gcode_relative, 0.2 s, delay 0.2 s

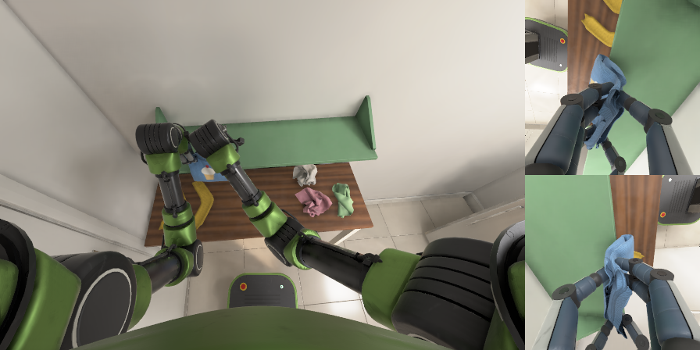R 532 154 1257, 15 8 -99, -99 -4 -15, 2, tips 0 -8 143, 12 11 145, -12 11 145. L 526 257 1265, 16 -6 -99, 96 24 14, 0, tips 0 11 146, 12 -6 148, -12 -4 146. Base. Camera 102 2 1831, 52 0 -85, 0 -100 0

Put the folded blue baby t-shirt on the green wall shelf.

T1 G91 G1 X15.2 Y0.7 Z-2.5 A-0.1 B1.9 C0.2 S0.0
T2 G91 G1 X15.8 Y1.6 Z-3.0 A-0.1 B2.0 C-0.1 S0.0
